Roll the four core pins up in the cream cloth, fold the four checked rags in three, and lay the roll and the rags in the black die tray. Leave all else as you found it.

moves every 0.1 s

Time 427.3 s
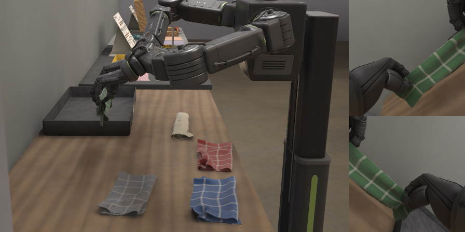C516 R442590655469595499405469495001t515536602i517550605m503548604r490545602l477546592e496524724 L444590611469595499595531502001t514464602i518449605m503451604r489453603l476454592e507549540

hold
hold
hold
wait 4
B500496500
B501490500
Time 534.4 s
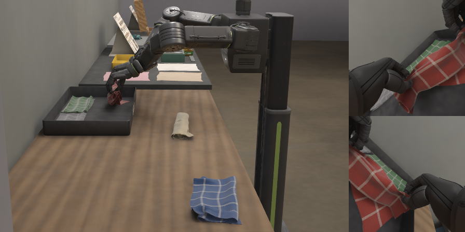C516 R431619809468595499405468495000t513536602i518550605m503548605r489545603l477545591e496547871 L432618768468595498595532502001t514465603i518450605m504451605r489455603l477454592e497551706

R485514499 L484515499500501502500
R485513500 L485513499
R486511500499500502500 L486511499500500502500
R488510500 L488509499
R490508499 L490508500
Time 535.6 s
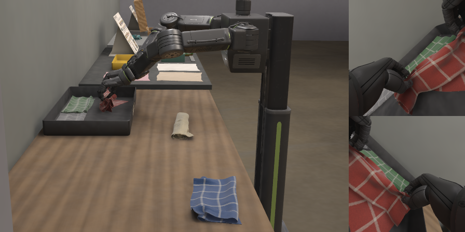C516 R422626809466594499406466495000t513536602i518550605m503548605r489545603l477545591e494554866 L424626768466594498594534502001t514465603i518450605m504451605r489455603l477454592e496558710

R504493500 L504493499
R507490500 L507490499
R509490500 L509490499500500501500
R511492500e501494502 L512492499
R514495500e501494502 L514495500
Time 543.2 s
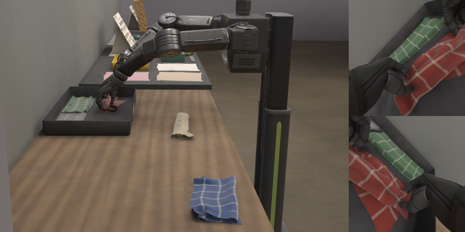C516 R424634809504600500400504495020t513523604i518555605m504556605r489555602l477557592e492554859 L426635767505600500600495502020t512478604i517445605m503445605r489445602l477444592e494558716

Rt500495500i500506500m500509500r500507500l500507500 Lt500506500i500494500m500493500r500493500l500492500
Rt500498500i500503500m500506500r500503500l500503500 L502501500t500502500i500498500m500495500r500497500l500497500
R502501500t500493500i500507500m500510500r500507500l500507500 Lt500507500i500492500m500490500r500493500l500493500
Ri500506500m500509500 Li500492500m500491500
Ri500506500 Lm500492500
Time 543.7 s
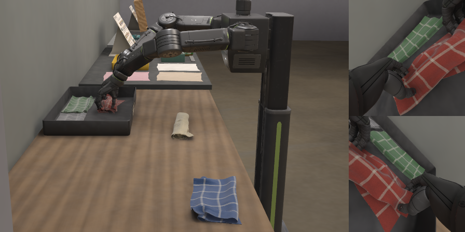C516 R425635809506600500400506495035t513517605i518563605m504566604r489563602l477565592e492554859 L426635767506600500600494502035t512484604i517437605m503436605r489437602l477435592e494558716

Ri500504500m500505501 Li500495500m500494500
Rm500503501 Li500497501m500497501
Rt500496500i500504500m500505501r501503500l500503500 Lt500503500i500495501m500495501r500497500l500497500
R501500500i500504500m500504501
Rt500496500i500505500m500505501r500504500l500504500 L501501499t500504500i501495500m500495500r500496500l500496499
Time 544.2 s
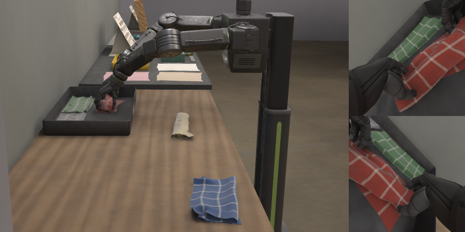C516 R425635809506600500400506495042t512513605i518568605m504569605r490566602l477568592e492554859 L426635767506600500600494502042t512487604i517432606m503431605r489434602l477433592e494558716

Rt500496500i500503500m500506501r500504500l500503500 L502501499t501504500i501494500m500495500r501496500l500496499
R502500500i500501500l500503500
Rm499505501 Lr500498500l500498500
Rt500497500i500501500m499506501r500503500l500503500 Lt500504500i500494499m500495500r500496500l500496500
Rt500496500i500502500m499506501r500503500l500501501
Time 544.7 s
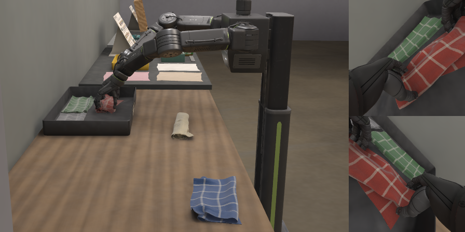C516 R425635809506600500400506495051t512509605i518571605m503573605r490571602l477573592e492554859 L426635767506600500600494502053t513492604i518426605m504426605r490429602l476427591e494558716

Rt500497500
Rl500501500 L501500500m500498501
Rt500497500i500503500m500506500r500503500l500504499 Lt500504500i500497500m500496501r500497500l501500500
Rt500497500i500503500m500506500r500503500 Lt500503500
Rr500503500 Li500501501
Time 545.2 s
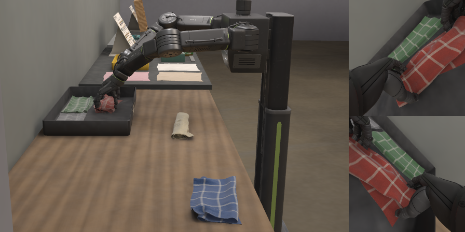C516 R425635809506600500400506495059t512504605i518575605m503577605r489575602l477577591e492554859 L426635767506600500600494502061t513496604i518421605m504423605r490425602l477425591e494558716

Rm501504501 L502501500t500501500
R502501500t500496500i500503500m501506500r500503500l500503499 Lt500504500i499500500m500495500r500497500l500497499
Ri500503500r500503500
hold
Lt500501500l500499500
Rt500497500i500504500m500506500r500503500l500503499 L501500500t500503500i500498501m500494501r500497500l500498499
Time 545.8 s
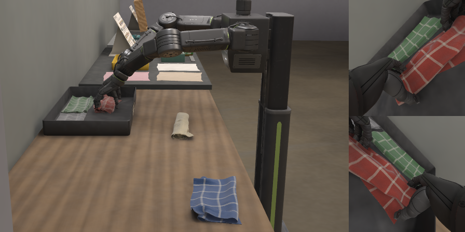C516 R425635809506600500400506495067t512500605i518578605m504581605r489579602l477580590e492554859 L427635767506600500600494502066t513500605i517421605m504420605r490422602l477422590e494558716

Rr500503500 Li500497501r500496500l500497499
R501500500i500504500 Li501497500m500494500l499496498
Rm500502501 Ll500498499
Rt500496500i500504500m500504501r500503500l500503499 Lt500503500i501496500m499494500r500497500l500496498
Ri500502500 L502501500i500496500l500498499
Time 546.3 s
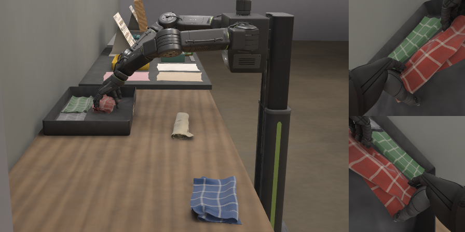C516 R425634808506600500400506495077t512495605i518585605m504586606r489583602l477583589e492554859 L427634767506600500600494502077t512504605i518415605m503414605r489417602l477417588e494558716

R502501501
Ri500499500m499502500r500501500 Lt500501500l500499500
Ri500499500 Li500502500m500499500l500500501
Rm499500500 Ll500499500
Lm500500499
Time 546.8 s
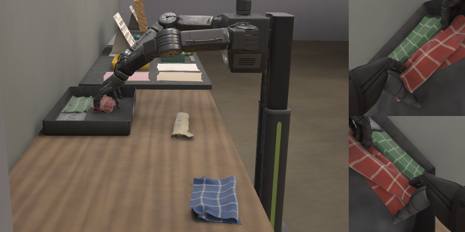C516 R425634809506600500400506495079t512494605i518585605m503587605r489585602l477584588e492554859 L427635767506600500600494502079t512506604i518415605m503413605r489415602l477417588e494558716

Rm499499500 Li500501500m500501499
hold
Rm499498500 Lm500502500
Lm500502501
R501498500m500498500 L501498500
R501495500m500498500 L502494500m500503501e499495502
R501489500m500498500 L502489500
R501484500m500498500 L501484500
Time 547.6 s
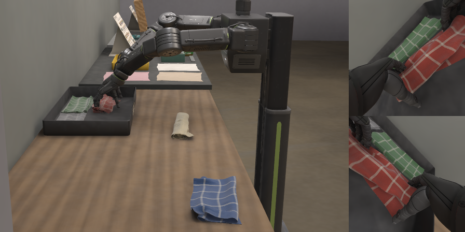C516 R425633809506600500400506495078t512494605i518584605m503585605r489585602l477584588e492553860 L427633767506600500600494502078t512506604i518416605m503416605r489415602l477416588e494556715

R501483500t501502500i500499500r500496500l500498501e500489499 L501483500t500498500i500501500r500504500l500503502
R501488500500500501500t501506502i500496501m500498501r500494500l500495502e500493499 L501488500500500501500t500492501i500504501m500501500r500506500l500505502
R500493500500500502500t500501500i500498500m500497500r500498500l500501500e500496499 L500492499500500502500t500498500i500502500m500502500r500501500l500501501
R499497500t500503500i500496500m500496500r500498500l500499501 L499496499500500502500t500498500m500501500r500503500l500503501
R498497500500500502500i500497500m500495500r500497500l500497502 L498497499500500502500t500494501i500504500m500502500r500503500l500502501
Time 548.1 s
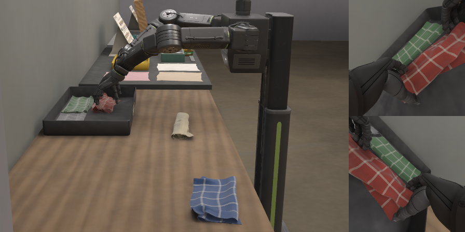C516 R425629809505600500400505495071t513497605i518581606m503581605r489581602l477583588e492550861 L426629767505600500600495502071t512502605i518419606m503417605r489419602l477419589e495553715

R499498500500500502500t500502499i500496500m500495500r500496500l500498501 L499498500500500502500t500497500m500504500
R499497500500500503500t500502499i500496500m500495500r500495500l500496502 L499498500500500503500i500505500m500505500r500504500l500503501
Rt500503500i500496500m500496500r500496500l500497501 L499497500t500500499i500504500m500505500
R500497500500500503500t500505500i500496500m500495500r500495500 L499497500500500503500t500499500i500503500m500505500r500504500l500504501
R499497499t500506500i500496500m500496500r500496500l500497501 L499497500t500497500i500504500m500505500
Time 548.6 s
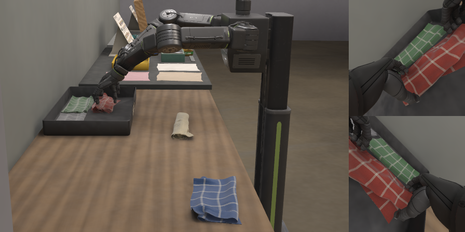C516 R424628809502600500400502495060t513502605i518575606m503574605r489574602l477577591e493550861 L425628767501600500600499502061t513498605i518425606m503423605r490425602l477424591e495553714

R499497499500500503500i500496500m500495500r500495500l500493501 L499497499500500502500t500497500i500504500m500505500r500504500l500504501
R499498499t500505500i500496500m500496500r500496500 L499497499500500502500i500504500m500505500r500503500
R499498500500500502500t500505500i500496500m500495500r500495500l500495500 L499497499500500503500t500497500i500504500m500505500r500505500l500504500
R499498500500500502500t500505500i500496500m500496500l500497500 Lt500497500i500504500m500504500
R499498500500500502500t500505500i500495500 L500498500500500502500t500497500
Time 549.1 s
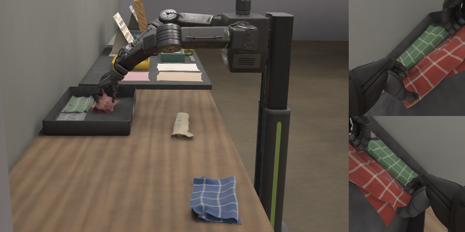C516 R423627809498600500400498495045t513510604i518569606m503567605r489567602l477569592e493550861 L424627767498600500600502502050t513494605i518431606m504431605r490431602l477430592e495553714

Rt500503500i500499500 Lt500497500
Rt500510499i500495499m500497499 Lt500497500
Rt500502500i500498500m500499500 L501499500i500502500m500501500
Rt500499500i500499500 Lt500491499i500505499m500503499
Lt500499500i500501500m500501500
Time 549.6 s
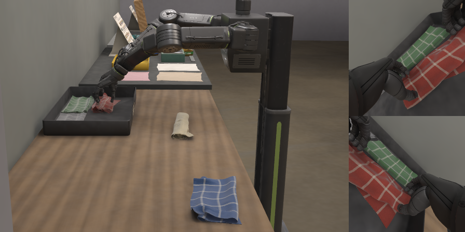C516 R422627809497600500400497495036t513515604i518564605m503565605r490566602l477568592e493550861 L424627767497600500600503502043t513489605i518434605m504433605r490432602l477430592e495553714

Rt500498500i500501500m500501500 Li500498500m500499500
Lt500503500
Lm500499500
L501499500
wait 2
R499500500t500501500i500499500m500499500r500499500l500499500 L500500499i500499500
R497502499t500502500i500498500m500498500r500497500 L498502499t500501500i500498500m500499500r500499500l500499500
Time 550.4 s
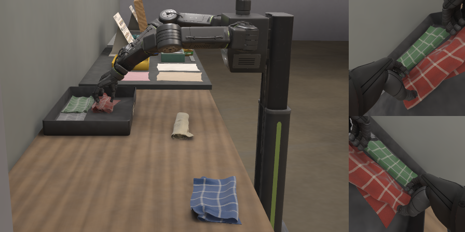C516 R422627809497600500400497495039t513514604i518565605m503566605r490566602l477568592e492550861 L424627767497600500600503502044t513489605i518432605m504432605r490432602l477430592e495553714

R495504498t500505500i500497500m500499500l500498500 L496505498
R494506498t500502500m500498500l500499500 L495507498t500502500i500498500m500498500r500498500l500498500
R494507499500500501500t500503500i500498500r500498500l500497500 L496508498t500502500m500498500
R496508499t501508498i500495499m500497499r500498500l500497500 L497508498499499501500t500502500m500498500r500498500l500498500
R498509499t500501500i500499500m500499500r500498500 L498509499l500499500
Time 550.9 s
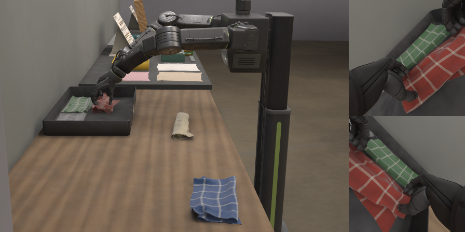C516 R419630808497600500400497495031t513519604i518561605m503563605r490563602l477565592e492553858 L422630766497600500600503502049t512491604i518430605m503430605r490430602l477428592e494555716

R499509499t500506499i500496499m500498500 L499509500
R500510500t499497501i500501501 L500509500500500500500
R501509500i500501500 L501509500
R501508500 L502509499
R501507500i500501500 L502507500
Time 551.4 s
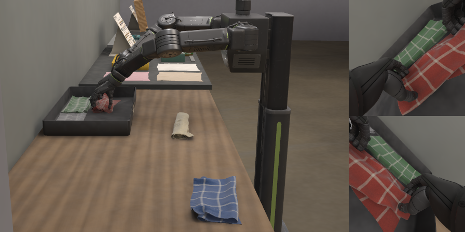C516 R419634808497600500400497495029t512519604i518560605m503561605r490562602l477564592e491556857 L421634766497600499600503502049t512492605i518430605m503429605r490429602l477427592e494558717

Rt500499500
R502502500 L501502500
hold
Rm500501501
Rt500499500
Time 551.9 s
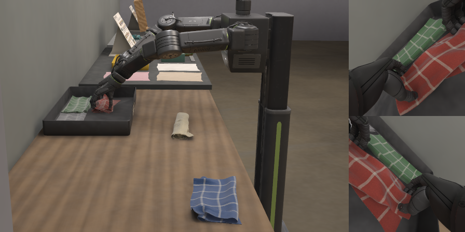C516 R419635808497600500400497495030t512518604i518561605m503561605r490561602l477564592e491556857 L421635766497600499600503502049t512492604i518430605m503429605r490429602l477427592e494559717

hold
hold
R501501500500499500500 L502500499500500501500
R501502500t500496500i500502500m500503500r500502500l499502500 L502501499501500503500t501503500i500498500m500498500r500498500
R502502500500499501500m500504500
R503502500t501495501i500503500m500505501r500503500 L503501500t500504500i500497500m500498500r500498500l500498500
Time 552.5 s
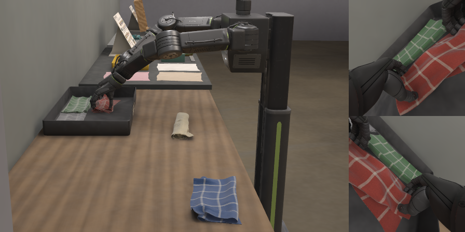C516 R419635808496600500400496494033t512517604i518563605m503562605r490563602l477565592e491557857 L421635766495600500600505502052t513492604i518428605m503428605r489427602l477427592e494559716

R504502500t501493501i500503500m500506501r500503500l500503500 L503502500t500505500m500498500r500498500l501499500
R504501501t501492501m500506501 L504502500t500506500i500498500m500498500
R504502501t501489500i500503500m500507500r500504500l500504500 Lt500507500i500497500m500497500r500497500l501499500
R504502500t500491500i500502500m500502500r500502500l500501500e499498497 L504502500t500507500l500499500e500498501
R504502500t500489500i500504500m500502500r500504500l500504500e499498497 L504502500t500508499i500497500m500497500r500497500l500497499
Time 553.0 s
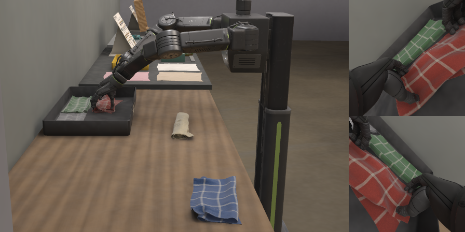C516 R420635808496600500400496494045t513511604i518567605m503569606r489567602l477569592e492556858 L422635766495600500600505502061t513498605i518425605m503425605r489424602l477425591e494559716

R505502500500500499500t500491500e499500498 L504502500t500507499i500497500m500497500r500497500l499496499
Rt500489500i500505500m500502500r500505500l500504500 L503502500t500507499i500497500m500497500r500497500l499495498
R504502501t500492499m500502500l500503500 L503502500t500506500i500497500m500497500r500497500
R504502501t500492499i500504500m500504500r500504500l501502500 L503501500t501505500i500497500m500497500r500497500l500498499
R505502500t500493499i500505500m500505500r500504500l500504499 L504501500t501505500i500497500m500497500r500497500l500496498
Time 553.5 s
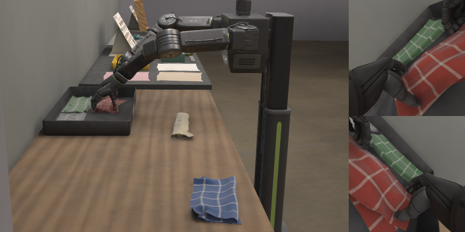C516 R421635808497600500400497494060t513500604i518573605m503573606r489573602l477575592e492555858 L423635766495600500600505502073t513506604i518420606m503420605r489420603l477421590e494558716

R505501500500500501500t500494499r500504500 L504502500m500497500r500497500
R505501500t500495500i500504500m500504500r500504500l500504498 L504502500t500504499i500497500m500496500r500497500l499495498
R504501500i500503500m500503500r500504500l500503499 L504502500t500502500l499495498
R504501500t500497500i500504500m500504500r500504500l500504498 L504502500t500502499i500497500m500497500r500497500l499495498
R504501500r500503500 L504502500m500498500
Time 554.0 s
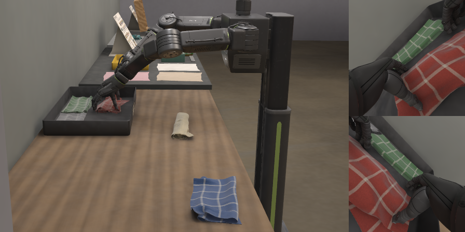C516 R423636808497600500400497494072t513494604i518579606m503579606r489579602l477579590e492555859 L424635766495600500600505502081t513511603i518415605m503415605r489415603l476416588e495558715

R504501500t500499500r500502500 Lt500499500
R503501500500500501500t500500501 Lt500498501
Rt500502501 L502501500t500497501m500501500r500501500l500501500
Lt500489503i500504501m500503500r500505499l501504502
Rt501503500 Lt500482504i499508502m500505501
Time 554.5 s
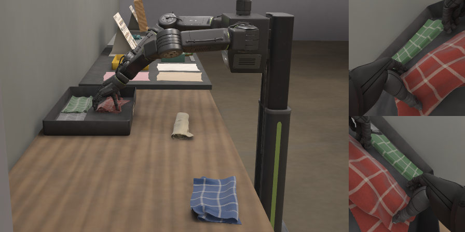C516 R424635808497600500400497494073t512494604i518580605m503580606r489581602l477579590e492555860 L425635766495600500600505502079t513508604i518417606m503416605r489418602l477419589e495558715

Rt501504500 Lt500478504i499510502m500506501r500505500l500503501
Rt501504500 Lt500486502i500505500m500503500r500503500
Rt501505500 Lt500495501i500500499
Lt500501500i500496499
Rt500505501 Lt500502499r500502500l500501501
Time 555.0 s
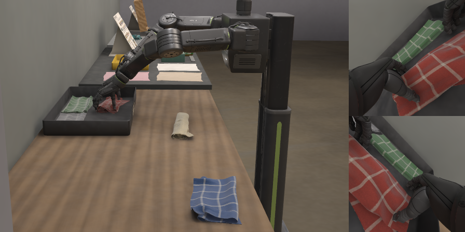C516 R424635808497600500400497494070t513497604i518580605m503580606r489581602l477579590e492555860 L425635766495600500600505502064t512498606i517421606m503420605r489422602l477421590e495558715

Rt500504501 Lt500503499i500498499m500499500
Rt500504501 Lt500504499i500499499
R500499500t500505501 L501501500
R501495500 L501497500r500501500l500501500
R500490500 L501491500t500503499
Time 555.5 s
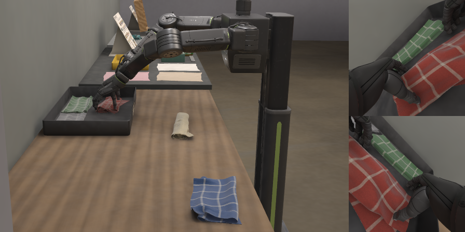C516 R424635808497600500400497494067t513500605i518580605m503580606r489581602l477579590e492555860 L425635766495600500600505502069t512501606i517420605m503420605r489424602l477423591e495558715

R501484500t500504500r500499500l499500500 L501485500
R503482500t500501500r500495500l500498501 L503482500500500500500t500496501i500502501m500501500
R506484500500501499500t500505500i500496500m500498499r500494500l500497501 L505484500499500499500t500502500i501500500m500500499r500498500l500497499
R507487500500501498500t500501500i500498500r500498500l500498501 L507488500499500498500t500499500m500499500l500498500
R507491500500502497500t500503500i500496500m500495500r500497500l500498501 L507491500500499497500t500497500i500501500m500501500r500501500l500501501
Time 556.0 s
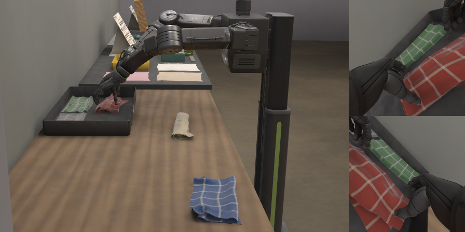C516 R425629808497600500400497495061t513504605i518577605m503578605r489576602l477576591e493551862 L426629766496600500600504502069t512502605i518420606m503419605r489422602l477420590e495554713

R507493500t500503500i500496500m500495501r500495500l500497501 L507493500500499497500t500501499m500503500
R508496500500501498500i500496500m500495501l500496500e500495499 L508495500500499497500t500499499i500504500m500505500r500503500l500503501
R509497500500501498500t500503500i500496500m500495500r500495500l500496500e500495499 L508497500500500497500t500494499m500505500r500504500l500503501
R510499501501500498500t499503500i500496500m500495500l499497500 L509498500500500497500t500496499i500503499m500505500l500503501
R510499501500500497500i500496500m500495500r500497500l499497500 L509499499t500496500i500503500m500505500r500504500l500504500
